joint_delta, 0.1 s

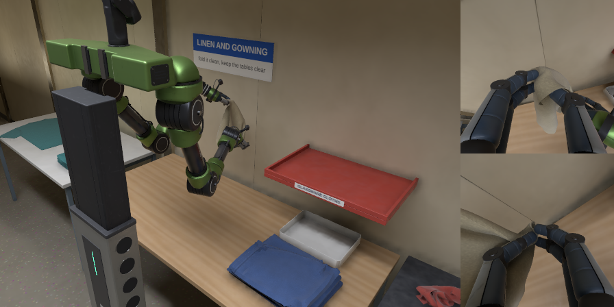R joints -22 19 89 21 -35 120, 733 19 368, 74 -1 -68, -37 -84 -39, 0, tips 0 -9 142, 12 4 144, -12 2 144. L joints 0 31 112 42 -97 67, 725 139 581, 87 -8 -48, -24 -93 -28, 0, tips 0 7 146, 12 -6 147, -12 -4 147. Torso joints 804. Base. Camera -600 -1007 1107, 69 58 -43, 65 -76 1

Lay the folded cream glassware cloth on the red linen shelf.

R482486502495521480500t500519489i500485492m500485491 L485524498488486510501t500469481i500523487m500524486 B500500500
